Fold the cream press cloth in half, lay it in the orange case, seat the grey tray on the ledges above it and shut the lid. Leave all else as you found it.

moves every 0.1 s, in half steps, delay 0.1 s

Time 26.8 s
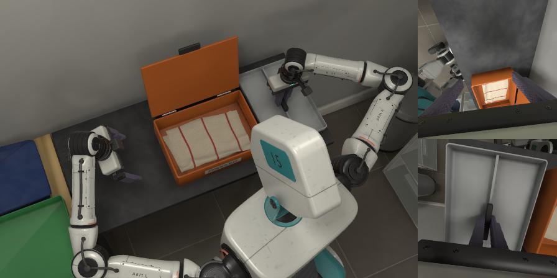C565 R577896471499600501408500460013e649827450 L454862402532592524461490591128e438831317

R522420442498504499500
R507440450498516499500
R493464459498528499500
R484482469499534498500
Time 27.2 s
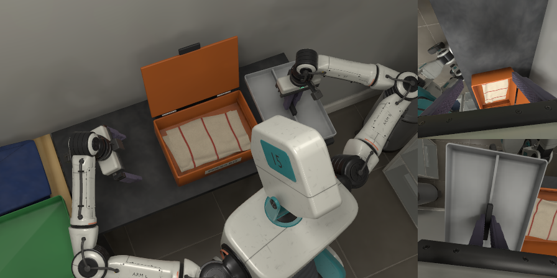C565 R580882459499600500405500469013e654826446 L454862402532592524461490591128e438831317

R477492477500536500500
R476498481500536500500e485482508
R476500481500534500500e481482509
R476498481500534500500e481484509
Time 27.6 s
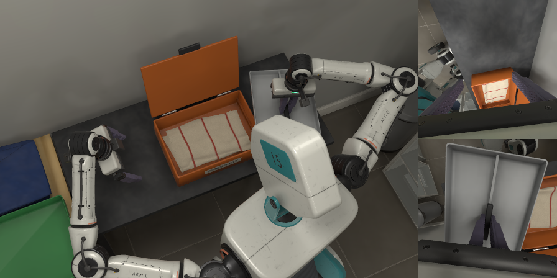C565 R576880454500600500400500496013e650823448 L454862402532592524461490591128e438831317

R476498481499536502500e481486507
R479498480499536502500
R479498480500536500500
R472498480500536500500
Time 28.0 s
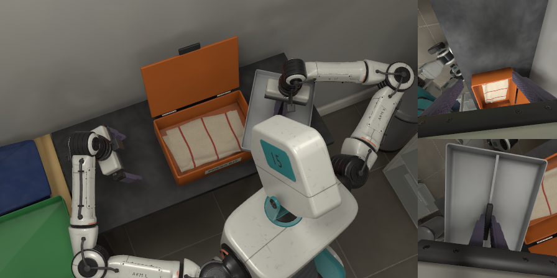C565 R571880450500600500403500523013e646819450 L454862402532592524461490591128e438831317

R466498480499534502500
R456500478499534502500
R446500477500536500500
R436498475498536499500e430464514
